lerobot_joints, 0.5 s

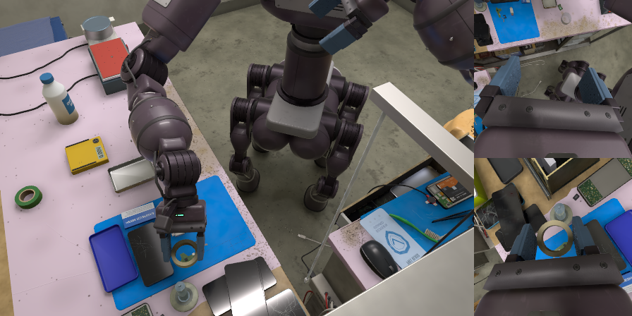R joints 67 36 -38 82 33 -56 -152, 840 -111 129, 66 25 -71, 35 -94 -1, 57. L joints 83 52 -20 144 -90 88 37, 461 53 445, 19 -66 -73, -92 -38 10, 94. Torso joints 141. Camera 1074 82 811, -58 -19 -79, -31 95 0
{"right_j1.pos": 67.4, "right_j2.pos": 36.1, "right_j3.pos": -38.3, "right_j4.pos": 81.6, "right_j5.pos": 33.0, "right_j6.pos": -56.1, "right_j7.pos": -151.8, "right_grip.pos": 60, "left_j1.pos": 82.7, "left_j2.pos": 51.9, "left_j3.pos": -19.5, "left_j4.pos": 143.8, "left_j5.pos": -90.3, "left_j6.pos": 87.5, "left_j7.pos": 36.6, "left_grip.pos": 100, "t1.pos": 140.9}

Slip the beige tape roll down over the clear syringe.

{"right_j1.pos": 74.2, "right_j2.pos": 31.0, "right_j3.pos": -39.3, "right_j4.pos": 66.3, "right_j5.pos": 34.1, "right_j6.pos": -51.0, "right_j7.pos": -154.6, "right_grip.pos": 50, "left_j1.pos": 82.6, "left_j2.pos": 51.9, "left_j3.pos": -19.5, "left_j4.pos": 143.8, "left_j5.pos": -90.3, "left_j6.pos": 87.5, "left_j7.pos": 36.6, "left_grip.pos": 100, "t1.pos": 140.9}
